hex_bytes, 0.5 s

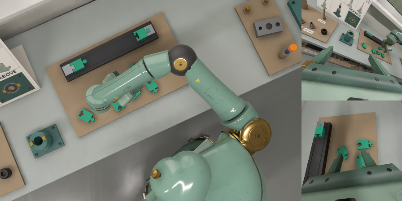R -76 1288 225, 49 77 41, 64 1 -77, 56. L -319 1131 -217, -27 55 79, 83 -27 48, 110. Base. Camera 1363, -1 99 12, 100 1 0

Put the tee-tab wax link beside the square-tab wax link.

6BF92779A8597EA77F7DA800800800800800800000800800800
